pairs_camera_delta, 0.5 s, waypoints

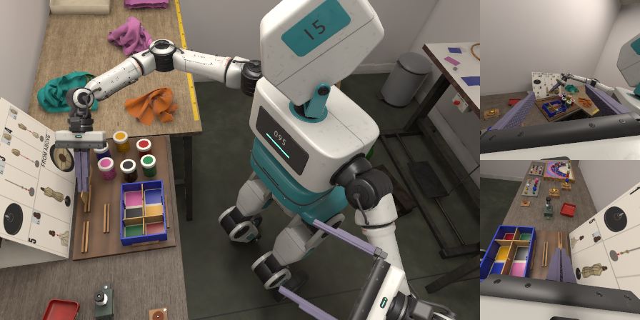R -461 81 1022, -3 99 14, -99 -1 -12, 2. L 118 184 656, -85 -43 30, 49 -85 20, 128. Base. Camera 1042, 10 -60 -79

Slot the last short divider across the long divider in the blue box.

R: position x=+47 y=+4 z=+6 rotation rx=-1.9 ry=+20.9 rz=+25.0 grip=-2 | L: position x=+0 y=+0 z=+0 | base forward=+0 left=+0 turn_left=+0.0
